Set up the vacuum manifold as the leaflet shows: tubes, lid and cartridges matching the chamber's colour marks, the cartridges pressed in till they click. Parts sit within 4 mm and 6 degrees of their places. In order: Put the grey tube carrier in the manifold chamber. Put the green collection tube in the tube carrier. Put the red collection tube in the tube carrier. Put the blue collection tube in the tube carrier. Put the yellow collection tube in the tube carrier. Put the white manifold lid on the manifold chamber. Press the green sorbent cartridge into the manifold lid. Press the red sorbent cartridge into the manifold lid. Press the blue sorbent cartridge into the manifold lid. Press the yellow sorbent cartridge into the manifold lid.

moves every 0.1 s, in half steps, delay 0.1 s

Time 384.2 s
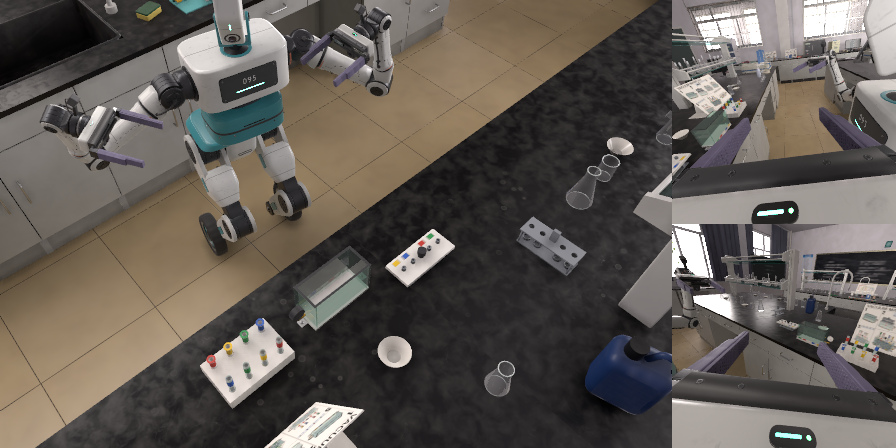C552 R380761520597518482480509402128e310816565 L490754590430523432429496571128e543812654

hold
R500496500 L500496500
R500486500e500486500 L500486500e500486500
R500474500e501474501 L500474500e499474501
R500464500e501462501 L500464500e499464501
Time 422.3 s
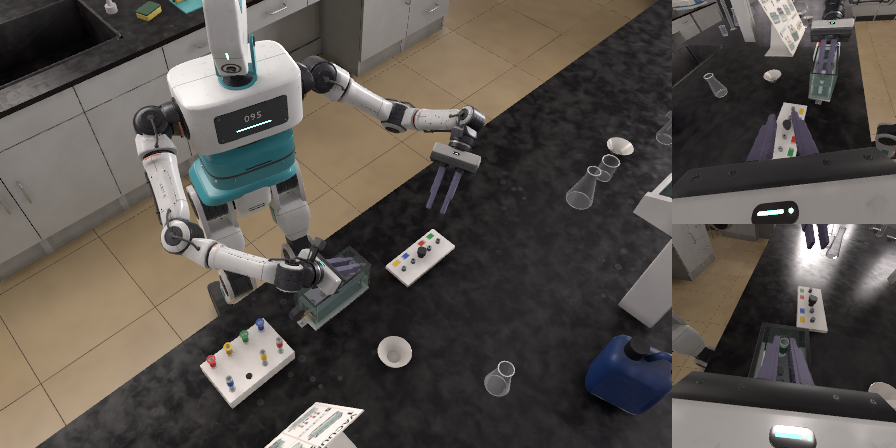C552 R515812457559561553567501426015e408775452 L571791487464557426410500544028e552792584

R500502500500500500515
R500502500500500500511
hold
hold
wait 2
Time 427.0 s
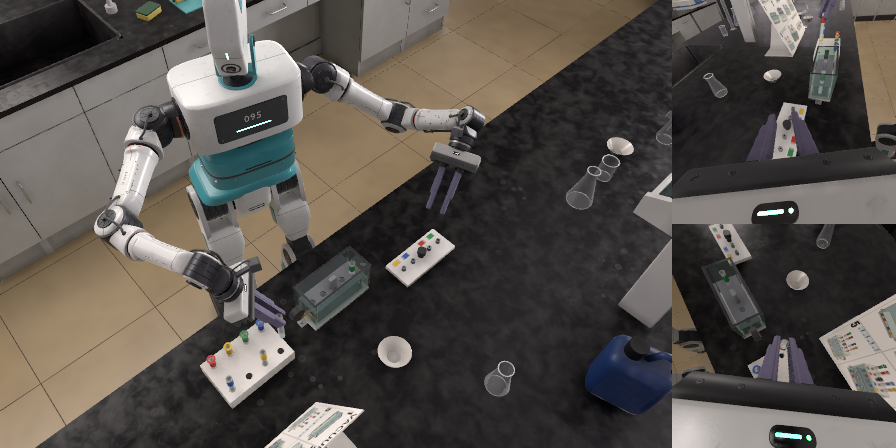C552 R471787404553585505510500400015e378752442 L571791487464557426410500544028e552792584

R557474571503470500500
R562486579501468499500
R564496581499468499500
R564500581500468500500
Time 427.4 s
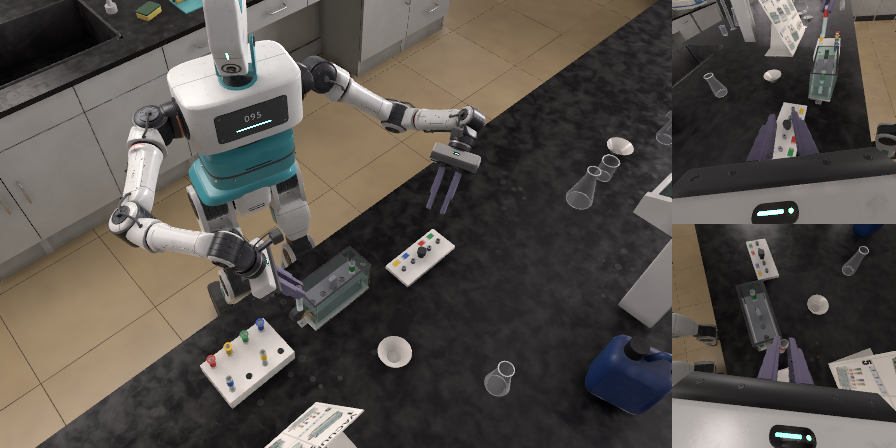C552 R483780419550585517531500405015e388749442 L571791487464557426410500544028e552792584

R564500581501470499500
R564500581501470499500
R564500581500470500500
R557508571499472499500
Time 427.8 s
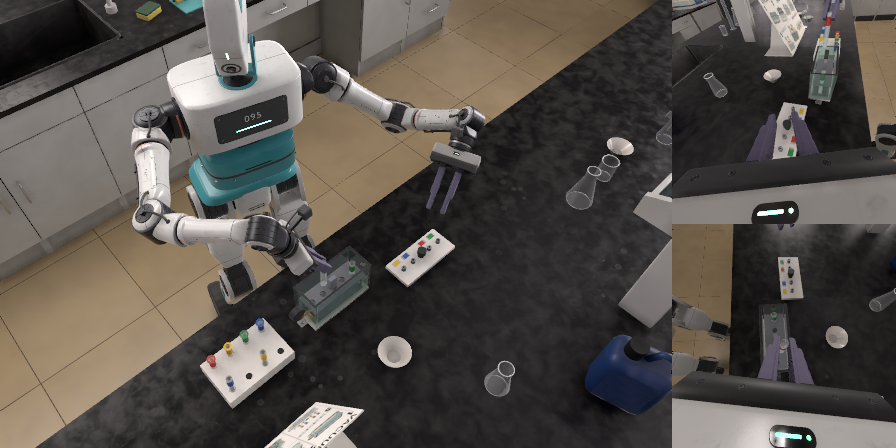C552 R498780437545585528553501415015e402748444 L571791487464557426410500544028e552792584

R544522555499478499500
R528534537500486500500
R514538517
R504528504
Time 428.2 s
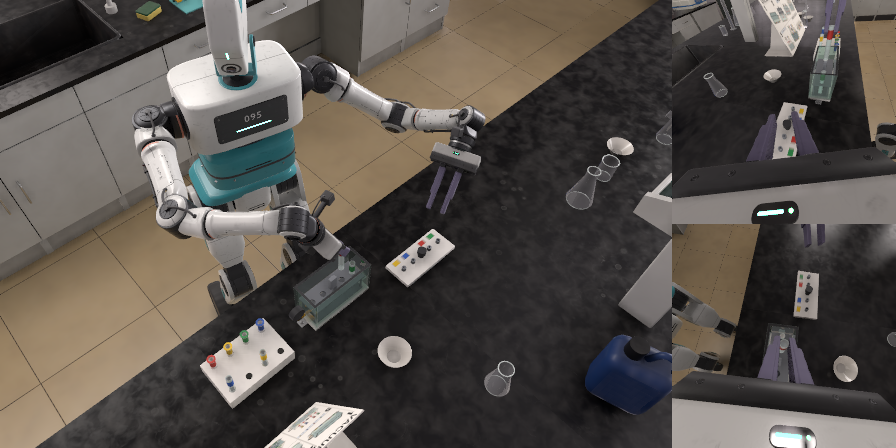C552 R508784450539585535567500425015e413749448 L571791487464557426410500544028e552792584

R500512500
R500502500
hold
hold
hold
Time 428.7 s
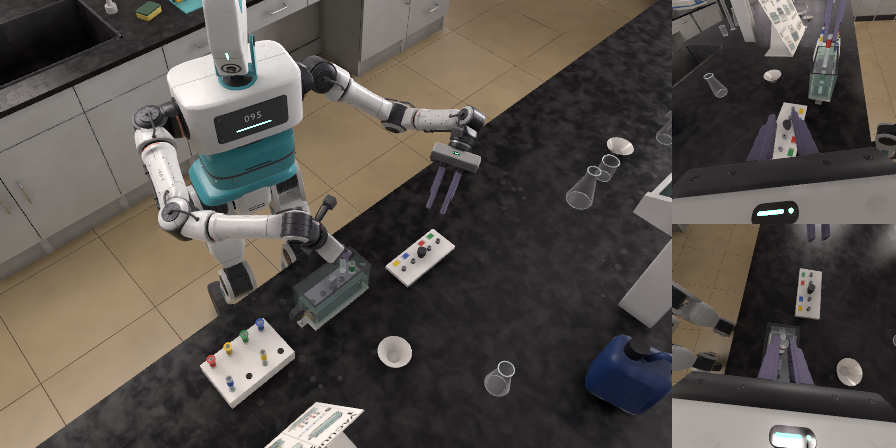C552 R508788450539585535567500425015e412751448 L571791487464557426410500544028e552792584

R499518499
R499538499
R499542499
R499538499
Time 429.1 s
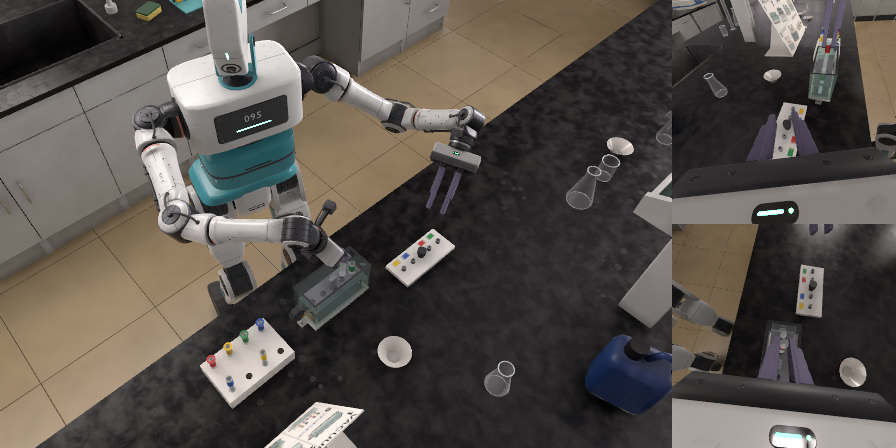C552 R508793450539585535567500426015e412754448 L571791487464557426410500544028e551792584

R499534499
R499532499
R500540500
R500548500
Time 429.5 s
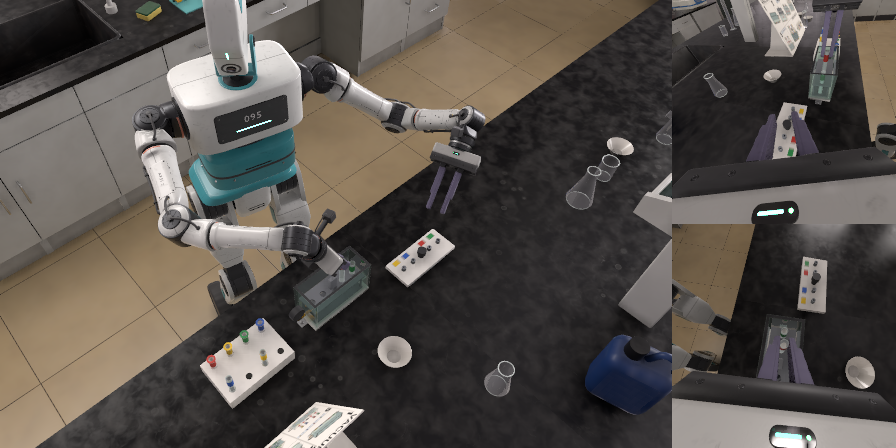C552 R508801450539585535567500425015e411758448 L571791487464557426410500544028e552792584

R500544500
R500536500
R500528500
R500522500
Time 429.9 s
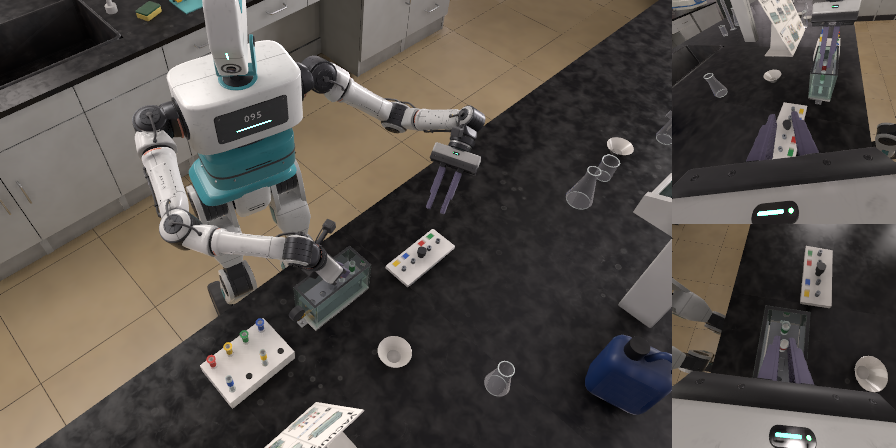C552 R508810450539585535567500425015e410762449 L571791487464557426410500544028e552792584

hold
R500502500
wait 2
R500500500500500500515
R500500500500500500512
hold
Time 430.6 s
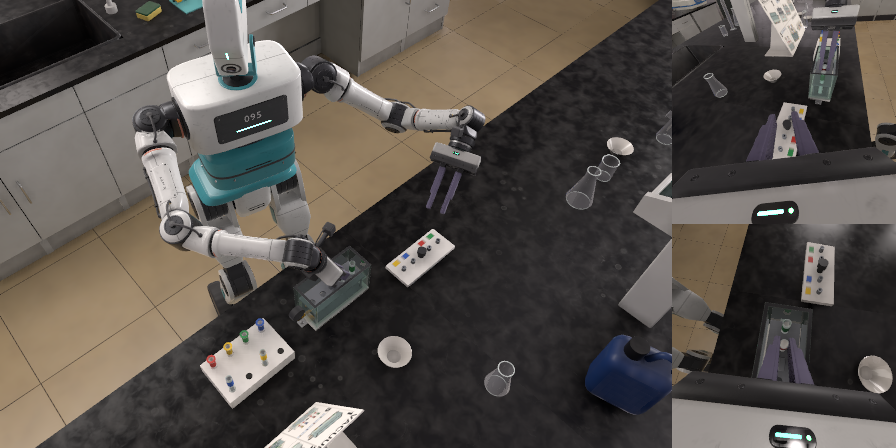C552 R508812450539585535567500425015e410764449 L571791487464557426410500544028e552792584

hold
hold
hold
R500488500
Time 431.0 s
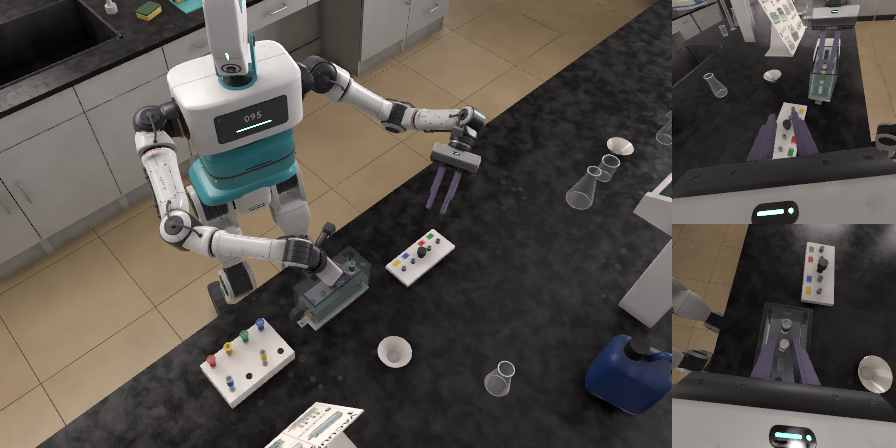C552 R508812450539585535567500425027e410764449 L571791487464557426410500544028e552792584

R499468499
R494446494
R489432489
R475440472503506497500
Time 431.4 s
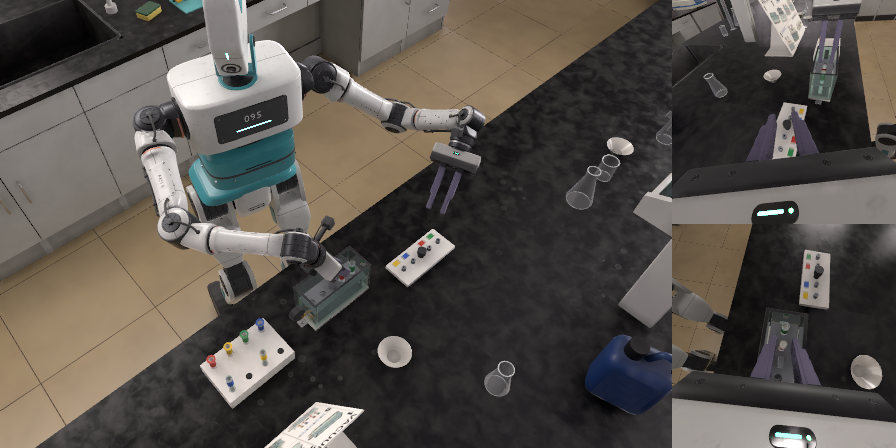C552 R507804449540585535567500425027e410761448 L571791487464557426410500544028e552792584

R452466449506516494500
R436488431507522493500
R432498427507522490500
R432502427507522490500
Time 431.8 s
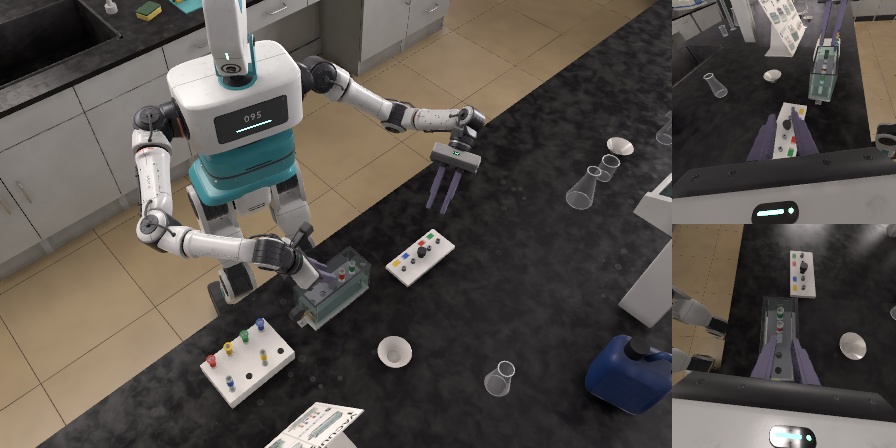C552 R496797437548582533557500417027e399759445 L571791487464557426410500544028e552792584

R432504427506522492500
R432502424506522492500
R432502424506522492500
R432504424503522492500
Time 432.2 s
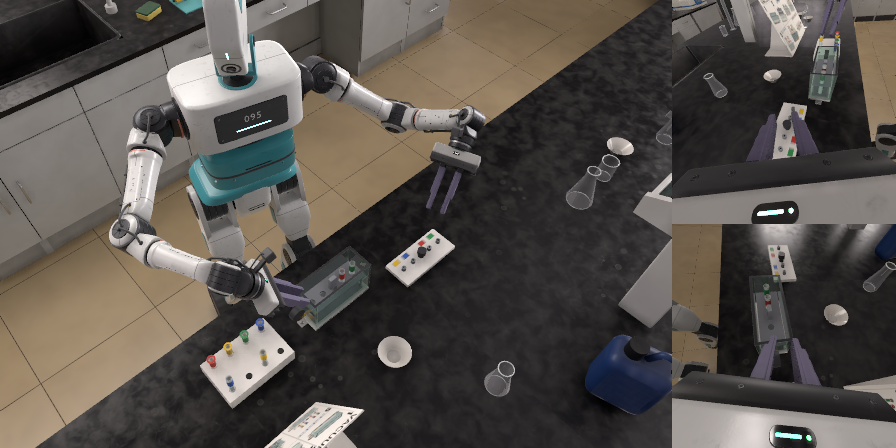C552 R481797420559576527542500409027e382762444 L571791487464557426410500544028e551792584

R432502424503522492500
R432502424504520490500
R431502422504522490500
R431502422501522490500
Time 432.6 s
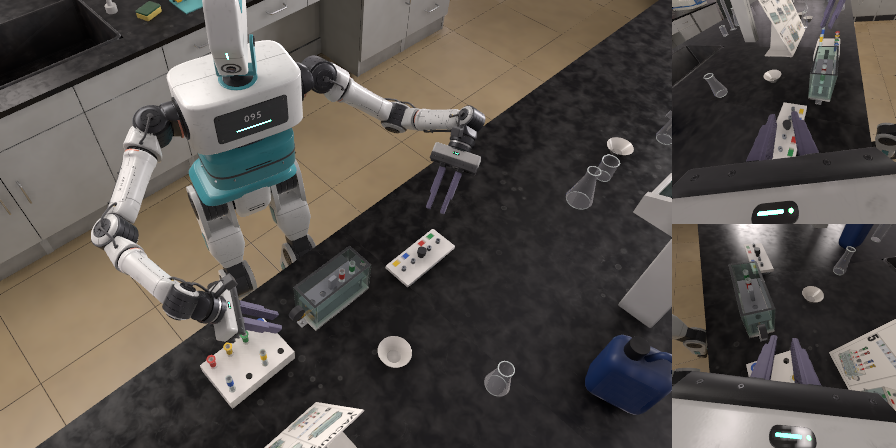C552 R465798403568571519526501403027e371763445 L571791487464557426410500544028e551792584

R429502424501522490500
R432502424501522490500
R432502424500522492500
R441512432500520492500
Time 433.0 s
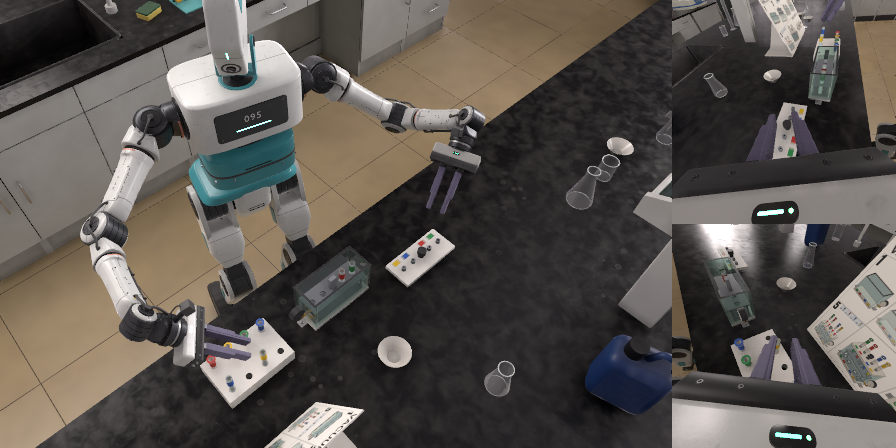C552 R450798386576565508509501400027e364764447 L571791487464557426410500544028e551792584

R455526446499516493500
R475542466499510496500
R492552483
R501554496500502500500
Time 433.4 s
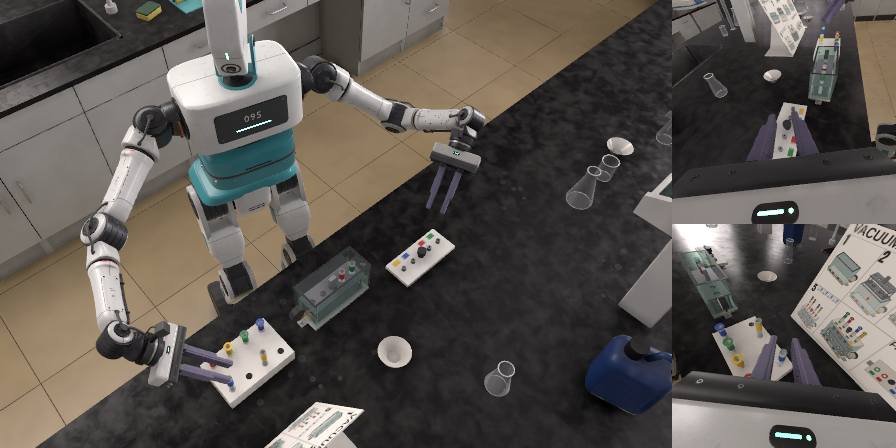C552 R441805376579561500499500400027e363765447 L571791487464557426410500544028e551792584

R503548500
R501532501
R500514500
hold
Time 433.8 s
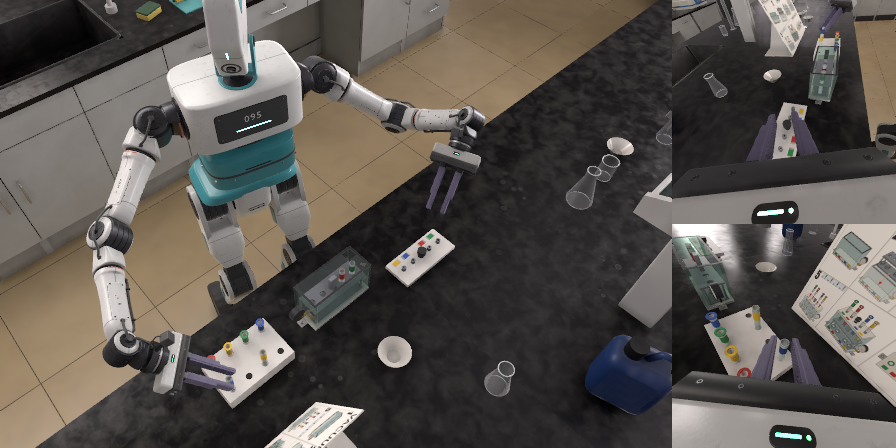C552 R442814376579561499499500400027e365769448 L571791487464557426410500544028e551792584

hold
hold
hold
R500500500500500500474
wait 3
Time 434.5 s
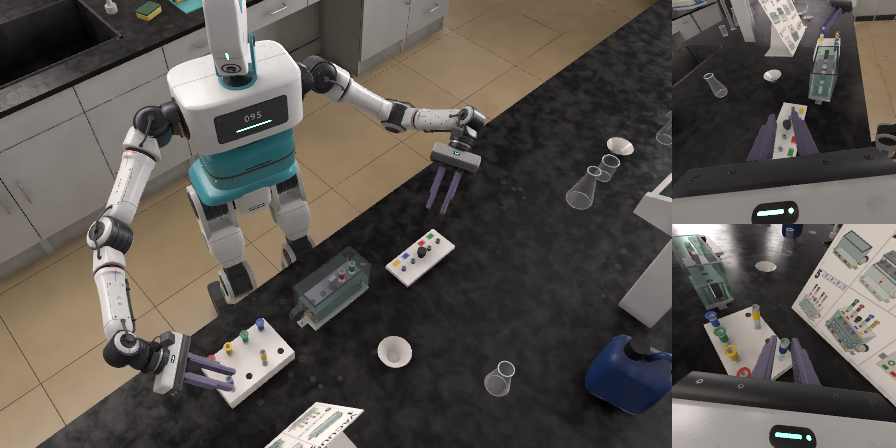C552 R442814376579561499499500400017e366769448 L571791487464557426410500544028e552792584

hold
hold
R500488500
R500466500
R500438500
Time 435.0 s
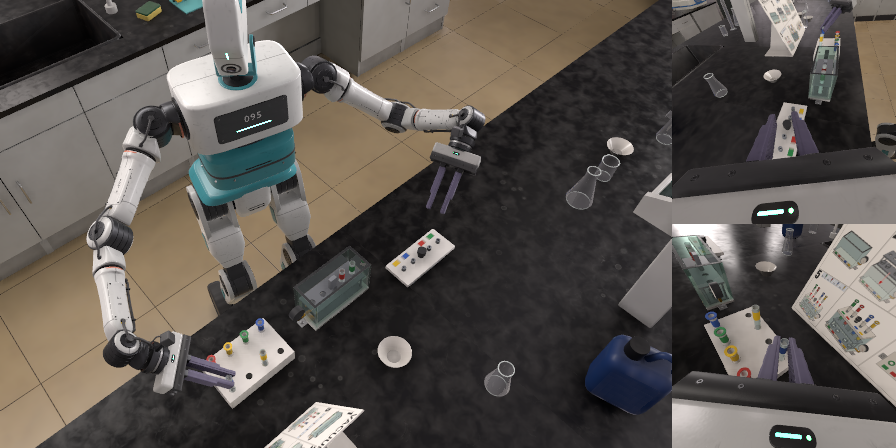C552 R442813376579561499499500400015e365769448 L571791487464557426410500544028e552792584

R501414501
R507402507
R516400516
R531412534500492500500
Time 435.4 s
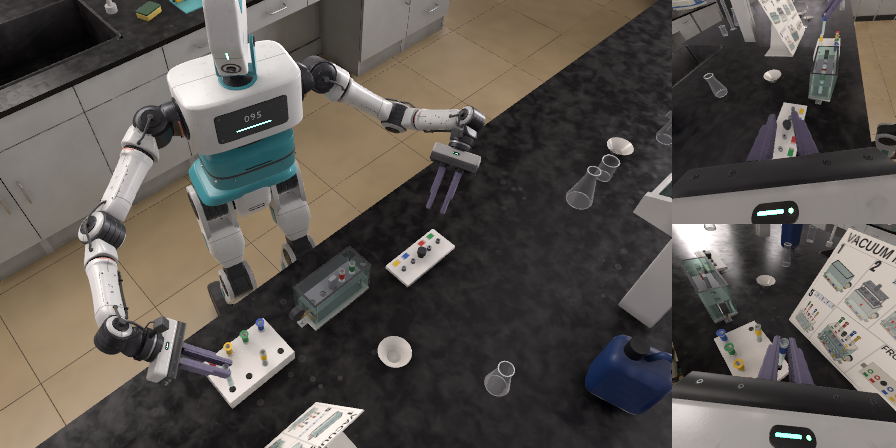C552 R442795376579562499499500400015e362763447 L571791487464557426410500544028e552792584

R547432555500478500500
R562458571501470499500
R569480581501470499500
R572494583500472500500
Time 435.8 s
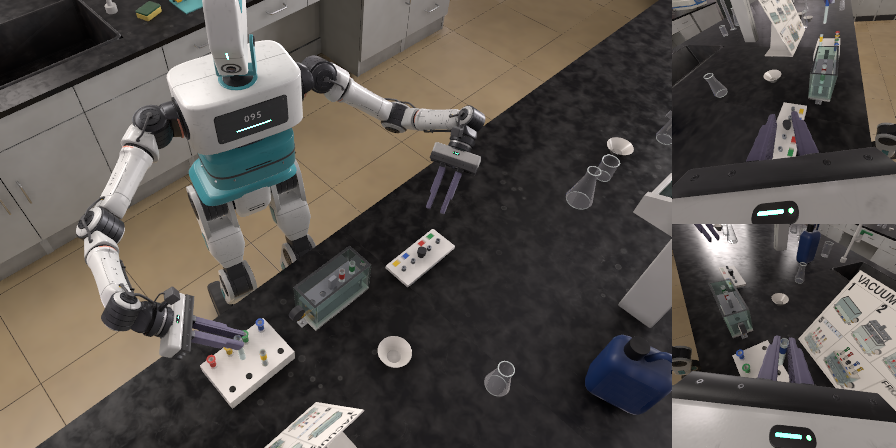C552 R452780387578562510512500401015e365758445 L571791487464557426410500544028e552792584

R571498585500472500500
R571500585501470499500
R572500583501470499500
R571500582500472500500
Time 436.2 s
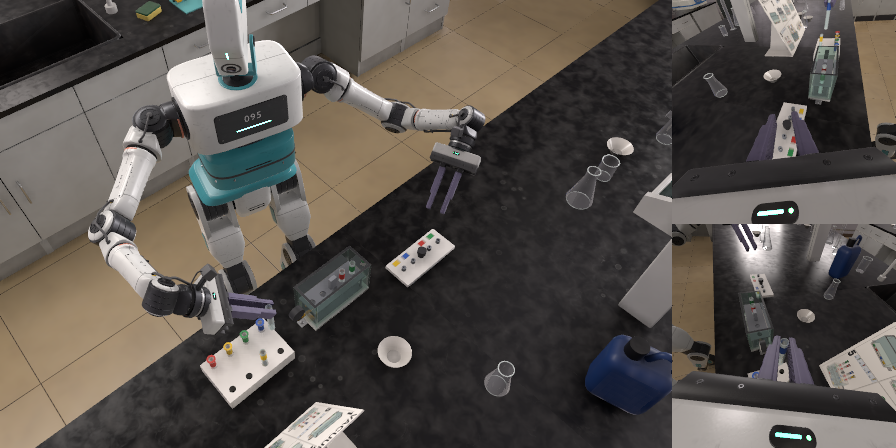C552 R468779406574562527534500406015e372759444 L571791487464557426410500544028e552792584

R569498583500472500500
R569500583500472500500
R569500583500472500500
R564506575500474500500
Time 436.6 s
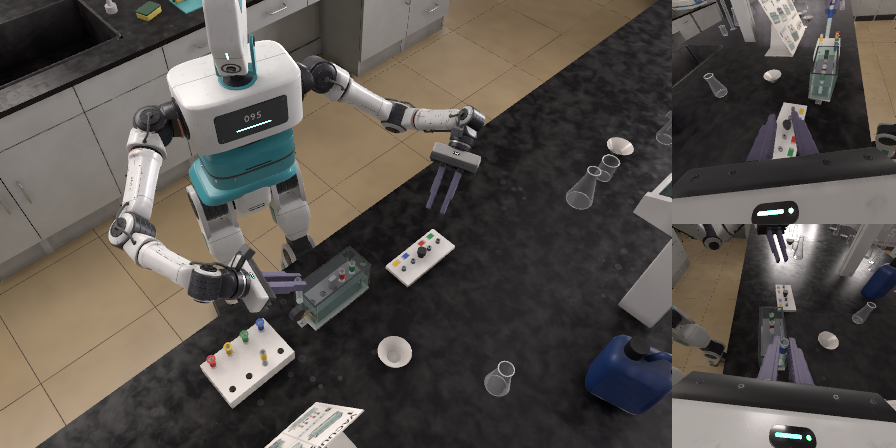C552 R484779425566562542553500415015e384760443 L571791487464557426410500544028e552792584

R552520561500478500500
R534532542501486499500
R517540520
R506532506
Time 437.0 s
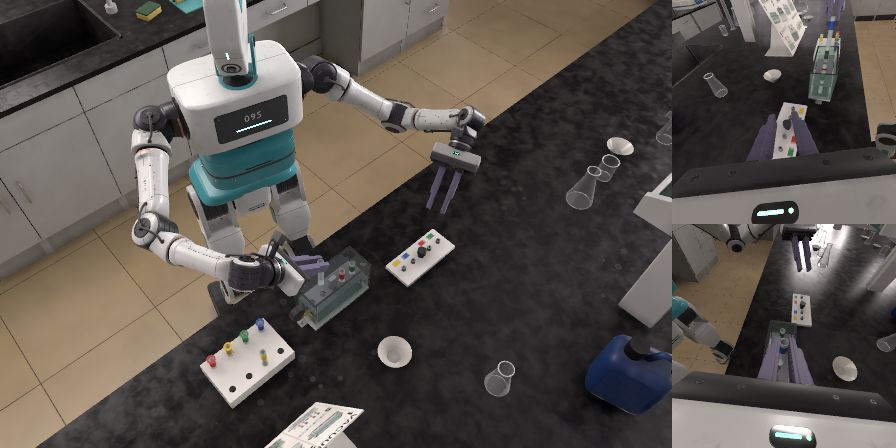C552 R495783439559562553567501425015e396761445 L571791487464557426410500544028e552792584

R501514501
hold
hold
hold
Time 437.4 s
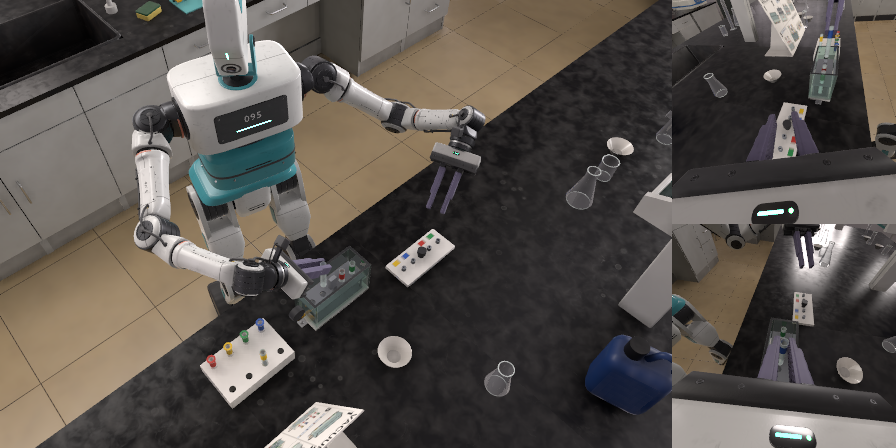C552 R496788440559561553567500425015e396764445 L571791487464557426410500544028e552792584

hold
R499518499
R499538499
R500542497
R500538497499500501500
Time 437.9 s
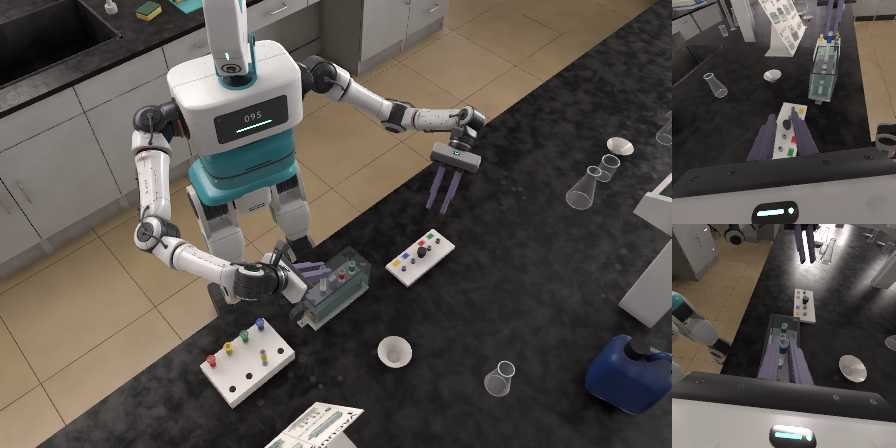C552 R496793439559561553567500426015e396766446 L571791487464557426410500544028e551792584

R499532499
R500532500
R500540500
R500548500
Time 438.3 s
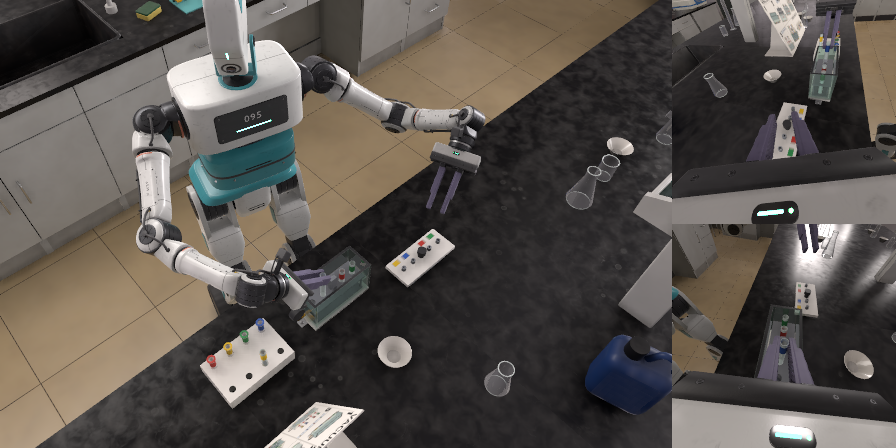C552 R496801439558562553567500426015e396769446 L571791487464557426410500544028e552792584

R500546500
R500538500
R500528500
R500520500
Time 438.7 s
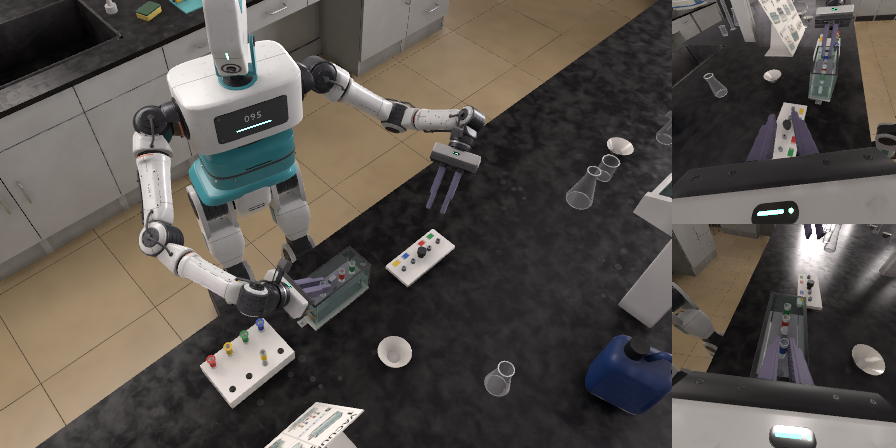C552 R496810439558562553567500426015e396773448 L571791487464557426410500544028e552792584

R500510500
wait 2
R500500500500500500514
R500500500500500500511
hold
